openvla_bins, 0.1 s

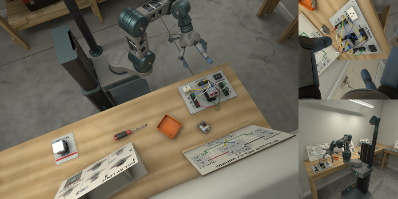R 243 -213 1058, 37 76 53, 83 -52 17, 100, tips 0 -60 158, 124 0 138, 0 59 158, -124 0 138. Base. Camera 1996, -7 -38 -92

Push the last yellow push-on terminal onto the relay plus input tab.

125 126 125 134 125 129 160 128 128 128 128 128 128 128 128 128 128 128 128 128 128 128
